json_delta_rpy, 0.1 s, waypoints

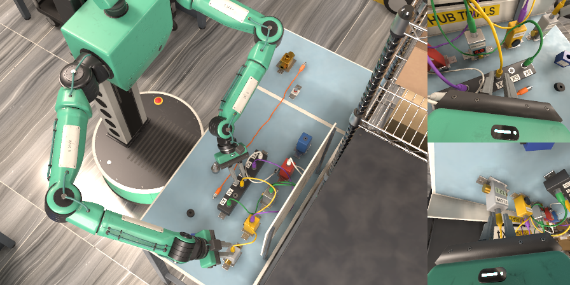R 731 -391 109, 49 49 -72, -71 70 0, 21. L 624 -144 68, 60 -36 -71, -52 -86 0, 21. Base. Camera 953 -734 1759, -26 35 -90, 84 55 -3

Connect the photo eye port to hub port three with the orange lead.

{"right": {"position": {"x": -21.9, "y": -20.1, "z": 27.9}, "rotation": {"roll": -3.7, "pitch": 3.3, "yaw": 3.4}}, "left": {"position": {"x": -26.4, "y": 14.7, "z": 26.4}, "rotation": {"roll": 3.3, "pitch": 4.8, "yaw": -3.5}}, "base": {"forward": 0.3, "left": -0.6, "turn_left": 0.0}}
